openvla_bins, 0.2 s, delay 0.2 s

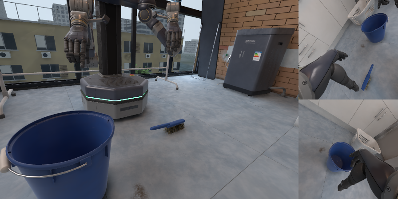R -252 -143 559, -3 94 35, 21 35 -91, 81, tips 15 -12 123, 17 106 124, 4 62 110, -12 63 114, -26 78 109. L 104 -272 768, -6 93 37, 0 -37 93, 96, tips 15 12 123, 21 -106 124, 4 -106 125, -13 -107 122, -28 -104 102. Camera 529, 6 -93 -37

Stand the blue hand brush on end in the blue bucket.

128 128 128 128 128 128 191 128 128 128 128 128 128 128 127 126 128 128 128 128 127 126 128 128 128 128 128 128 255 128 128 128 128 128 128 128 128 128 128 128 128 128 128 128
